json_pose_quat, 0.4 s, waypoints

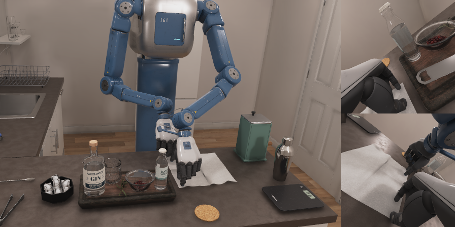R 566 -54 21, 0 0 -100, 100 1 0, 15, tips 21 42 176, 28 94 178, 3 62 105, -14 57 93, -30 55 84. L 787 -49 22, 0 0 -100, -100 1 0, 16, tips 21 -40 176, 21 -93 178, 9 -62 105, -14 -57 94, -30 -56 84. Camera 1937 -421 797, -91 24 -35, 23 97 7
{"right": {"position": [0.566, -0.054, 0.021], "rotation": [0.002, -0.705, -0.709, 0.000], "gripper": 0.015, "thumb": [0.021, 0.042, 0.176], "index": [0.028, 0.094, 0.178], "middle": [0.003, 0.062, 0.105], "ring": [-0.014, 0.057, 0.093], "little": [-0.030, 0.055, 0.084]}, "left": {"position": [0.787, -0.049, 0.022], "rotation": [0.001, 0.705, -0.709, 0.001], "gripper": 0.016, "thumb": [0.021, -0.040, 0.176], "index": [0.021, -0.093, 0.178], "middle": [0.009, -0.062, 0.105], "ring": [-0.014, -0.057, 0.094], "little": [-0.030, -0.056, 0.084]}}

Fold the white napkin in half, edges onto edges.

{"right": {"position": [0.566, -0.055, 0.019], "gripper": 0.007, "thumb": [0.022, 0.048, 0.175], "index": [0.025, 0.090, 0.176], "middle": [0.007, 0.061, 0.096], "ring": [-0.014, 0.057, 0.086], "little": [-0.029, 0.057, 0.079]}, "left": {"position": [0.787, -0.049, 0.019], "rotation": [0.002, 0.705, -0.709, -0.002], "gripper": 0.015, "thumb": [0.021, -0.041, 0.176], "index": [0.021, -0.091, 0.178], "little": [-0.030, -0.055, 0.083]}}
